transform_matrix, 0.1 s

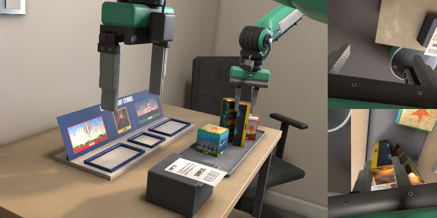R 499 -133 130, 0 0 -100, 95 32 0, 34. L 511 480 282, 0 0 -100, 0 -100 0, 110. Base. Camera 260 883 401, 43 -86 -28, -88 -47 9
right matrix: -0.324 0.946 0.003 0.499 0.946 0.324 -0.005 -0.133 -0.005 0.002 -1.000 0.130; gripper: 0.034
left matrix: 1.000 0.000 -0.002 0.511 0.000 -1.000 -0.001 0.480 -0.002 0.001 -1.000 0.282; gripper: 0.110
base: 0.000 0.000 0.000

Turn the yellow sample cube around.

right matrix: -0.332 0.943 0.002 0.500 0.943 0.332 0.003 -0.133 0.002 0.003 -1.000 0.129; gripper: 0.049
left matrix: 1.000 0.000 -0.001 0.512 0.000 -1.000 -0.001 0.480 -0.001 0.001 -1.000 0.282
